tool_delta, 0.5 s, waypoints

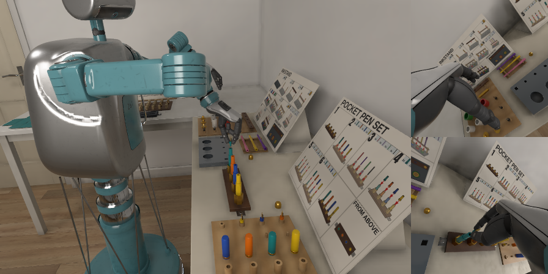R 59 364 797, 0 100 0, 89 0 -46, 0, tips 15 36 124, 17 56 125, 6 45 62. L -14 267 1147, 0 100 0, -100 0 -3, 96, tips 15 12 123, 21 -106 124, 4 -106 125. Base. Camera 492, -3 40 92, 100 7 0

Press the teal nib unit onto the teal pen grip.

R500500506499500500500t501510497i501490497m500500500 L500500500500500500500 B500499500
